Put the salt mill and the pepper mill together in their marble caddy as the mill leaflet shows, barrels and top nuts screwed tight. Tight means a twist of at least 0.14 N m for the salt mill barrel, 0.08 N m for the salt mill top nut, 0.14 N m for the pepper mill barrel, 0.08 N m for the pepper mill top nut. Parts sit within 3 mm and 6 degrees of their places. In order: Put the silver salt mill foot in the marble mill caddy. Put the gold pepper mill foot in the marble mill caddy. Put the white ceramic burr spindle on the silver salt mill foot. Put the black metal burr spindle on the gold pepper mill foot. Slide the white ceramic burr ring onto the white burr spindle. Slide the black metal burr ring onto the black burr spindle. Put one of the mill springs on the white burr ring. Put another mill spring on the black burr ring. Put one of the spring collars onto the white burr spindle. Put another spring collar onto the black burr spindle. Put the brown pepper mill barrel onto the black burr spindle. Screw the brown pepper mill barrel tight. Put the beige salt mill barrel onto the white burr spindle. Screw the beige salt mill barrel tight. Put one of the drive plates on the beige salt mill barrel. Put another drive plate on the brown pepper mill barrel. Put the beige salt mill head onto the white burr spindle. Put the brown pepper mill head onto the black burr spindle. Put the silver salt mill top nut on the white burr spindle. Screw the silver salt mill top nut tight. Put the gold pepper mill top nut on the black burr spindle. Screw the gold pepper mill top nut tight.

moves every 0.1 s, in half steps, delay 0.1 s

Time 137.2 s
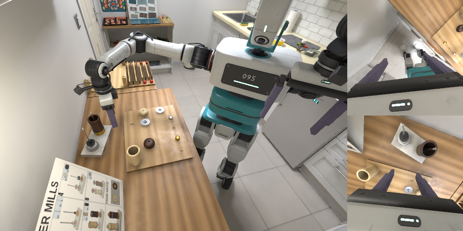C546 R434645379500600500460500592077e458580450 L589589331500600500410500543128e663536335

R502502499500500500500
hold
R500500500
hold
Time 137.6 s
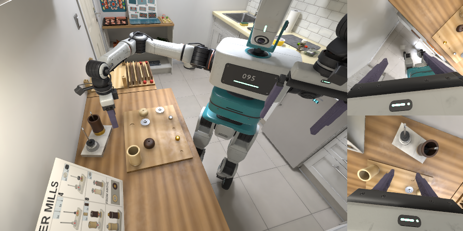C546 R434645378500600500460500592077e458580450 L589589332500600500410500543128e663536335

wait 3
B500500505
B500500518
B500500536
R503500496 B500500551
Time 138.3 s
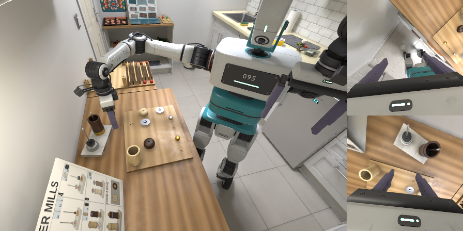C546 R436645373500600500457500590077e457580442 L592589332500600500408500539128e668536339

L504500498 B500500557
R501500497 B500500553
B500500542
R498500501 B500500525
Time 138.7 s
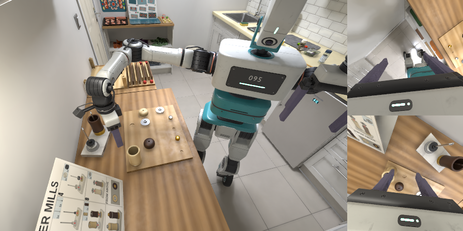C546 R445645350500600500444500583077e456580424 L607589332500600500403500526128e678536349

R497500504 L496500502
R497500504
hold
R500500500
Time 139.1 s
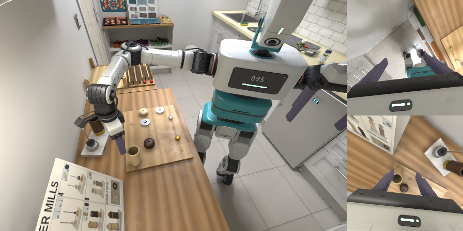C546 R449645344500600500441500581077e456580418 L610589333500600500402500521128e681536353

hold
hold
hold
R513504500
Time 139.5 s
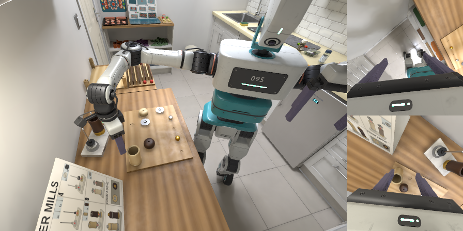C546 R448645344500600500441500581077e456580419 L610589333500600500402500521128e681536353

R529510498
R545514498
R554518498
R547516499
